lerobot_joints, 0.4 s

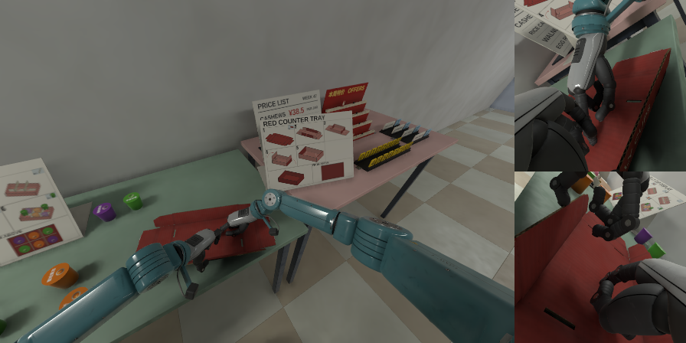R joints 59 12 -74 61 95 -45 -59, 499 39 798, 1 18 -98, 9 98 18, 0, tips 33 78 94, 28 110 121, 5 40 64. L joints 22 39 -47 124 17 -62 31, 413 112 844, 12 -8 -99, -86 48 -14, 30, tips 21 -15 107, 16 -76 108, 6 -44 74. Torso joints 322. Base. Camera 143 -9 1388, 77 -7 -64, -9 -100 0
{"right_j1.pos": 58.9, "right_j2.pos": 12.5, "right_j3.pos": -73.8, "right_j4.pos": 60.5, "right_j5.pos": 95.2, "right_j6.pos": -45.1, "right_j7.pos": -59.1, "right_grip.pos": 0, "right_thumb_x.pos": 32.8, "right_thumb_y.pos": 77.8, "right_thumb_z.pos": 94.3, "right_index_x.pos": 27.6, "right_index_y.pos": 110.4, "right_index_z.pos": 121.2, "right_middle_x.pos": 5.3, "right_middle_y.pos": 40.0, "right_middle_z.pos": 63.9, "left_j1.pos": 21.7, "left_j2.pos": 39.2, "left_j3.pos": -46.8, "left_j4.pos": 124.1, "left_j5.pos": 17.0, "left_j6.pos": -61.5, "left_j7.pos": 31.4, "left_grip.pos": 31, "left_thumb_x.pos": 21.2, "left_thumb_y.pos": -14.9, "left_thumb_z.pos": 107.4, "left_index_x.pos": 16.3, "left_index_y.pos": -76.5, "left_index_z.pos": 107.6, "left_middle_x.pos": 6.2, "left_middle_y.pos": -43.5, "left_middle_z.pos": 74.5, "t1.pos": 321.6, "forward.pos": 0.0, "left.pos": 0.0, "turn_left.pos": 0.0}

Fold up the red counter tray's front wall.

{"right_j1.pos": 59.7, "right_j2.pos": 10.8, "right_j3.pos": -77.2, "right_j4.pos": 57.9, "right_j5.pos": 91.5, "right_j6.pos": -45.9, "right_j7.pos": -56.6, "right_grip.pos": 0, "right_thumb_x.pos": 33.3, "right_thumb_y.pos": 78.4, "right_thumb_z.pos": 94.0, "right_index_x.pos": 26.3, "right_index_y.pos": 74.8, "right_index_z.pos": 126.2, "right_middle_x.pos": 5.3, "right_middle_y.pos": 40.0, "right_middle_z.pos": 63.8, "left_j1.pos": 23.8, "left_j2.pos": 33.6, "left_j3.pos": -43.0, "left_j4.pos": 115.8, "left_j5.pos": 11.9, "left_j6.pos": -66.7, "left_j7.pos": 37.7, "left_grip.pos": 26, "left_thumb_x.pos": 11.0, "left_thumb_y.pos": -19.9, "left_thumb_z.pos": 104.5, "left_index_x.pos": 16.3, "left_index_y.pos": -76.5, "left_index_z.pos": 107.6, "left_middle_x.pos": 6.2, "left_middle_y.pos": -43.6, "left_middle_z.pos": 73.8, "t1.pos": 320.4, "forward.pos": 0.1, "left.pos": 0.0, "turn_left.pos": 0.0}
